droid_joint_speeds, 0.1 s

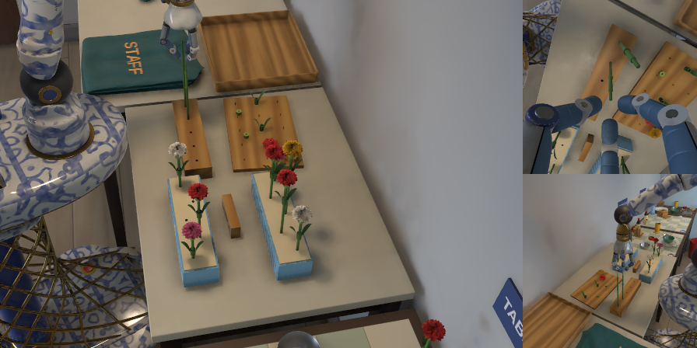R joints 12 5 17 118 -2 57 31, 413 25 263, 0 0 -100, 90 -43 0, 20, tips 0 -18 146, 16 9 146, -15 9 146. Torso joints 566. Base. Camera -184 -1195 1225, 40 57 -72, 84 -54 4

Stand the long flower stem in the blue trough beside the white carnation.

[0.00, 0.00, 0.00, 0.00, 0.00, 0.00, 0.00, 0.86, 0.000, 0.000, 0.000, 0.000, 0.000, 0.000, 0.000, 0.000, 0.000, 0.000, 0.000, 0.000, 0.00]
